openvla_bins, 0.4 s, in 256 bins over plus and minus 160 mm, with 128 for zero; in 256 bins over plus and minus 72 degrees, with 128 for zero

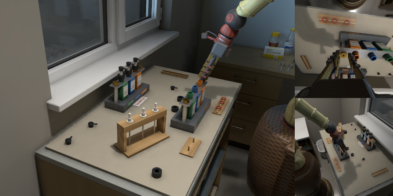R 252 -98 1265, -36 77 52, -30 43 -85, 29. Base. Camera 655, 3 -88 -47

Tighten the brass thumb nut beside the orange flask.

126 128 129 122 136 114 56 128 128 128
